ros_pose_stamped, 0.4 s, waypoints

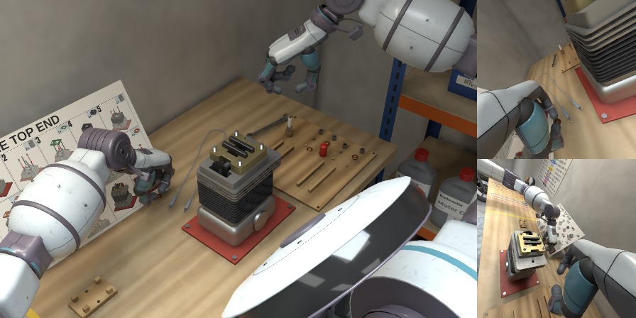R 642 -486 1099, 1 0 -100, 65 76 0, 13, tips 24 34 133, 26 82 135, 9 54 92. L 801 -202 862, 1 0 -100, -29 96 0, 2, tips 24 -40 134, 27 -71 136, 9 -55 83. Base. Camera -30 322 1786, 55 -53 -65, -70 -71 -1
right_pose: {position: {x: 0.6421, y: -0.4862, z: 1.0989}, orientation: {x: 0.348, y: 0.938, z: 0.000, w: 0.005}}
right_gripper: {position: 0.0134}
right_thumb: {thumb_x: 0.0240, thumb_y: 0.0341, thumb_z: 0.1333}
right_index: {index_x: 0.0258, index_y: 0.0819, index_z: 0.1348}
right_middle: {middle_x: 0.0087, middle_y: 0.0539, middle_z: 0.0925}
left_pose: {position: {x: 0.8013, y: -0.2018, z: 0.8624}, orientation: {x: -0.145, y: 0.989, z: 0.001, w: 0.003}}
left_gripper: {position: 0.0023}
left_thumb: {thumb_x: 0.0241, thumb_y: -0.0404, thumb_z: 0.1338}
left_index: {index_x: 0.0269, index_y: -0.0712, index_z: 0.1360}
left_middle: {middle_x: 0.0087, middle_y: -0.0549, middle_z: 0.0828}
base: {forward: 0.0000, left: 0.0000, turn_left: 0.000}

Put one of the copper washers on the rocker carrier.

right_pose: {position: {x: 0.6419, y: -0.4863, z: 1.0990}, orientation: {x: 0.348, y: 0.938, z: 0.000, w: 0.005}}
right_gripper: {position: 0.0135}
right_thumb: {thumb_x: 0.0241, thumb_y: 0.0338, thumb_z: 0.1339}
right_index: {index_x: 0.0255, index_y: 0.0818, index_z: 0.1347}
right_middle: {middle_x: 0.0087, middle_y: 0.0543, middle_z: 0.0920}
left_pose: {position: {x: 0.7684, y: -0.2162, z: 0.9541}, orientation: {x: -0.208, y: 0.978, z: 0.000, w: 0.004}}
left_gripper: {position: 0.0000}
left_thumb: {thumb_x: 0.0243, thumb_y: -0.0436, thumb_z: 0.1326}
left_index: {index_x: 0.0272, index_y: -0.0681, index_z: 0.1346}
left_middle: {middle_x: 0.0087, middle_y: -0.0550, middle_z: 0.0840}
base: {forward: 0.0000, left: -0.0001, turn_left: 0.000}
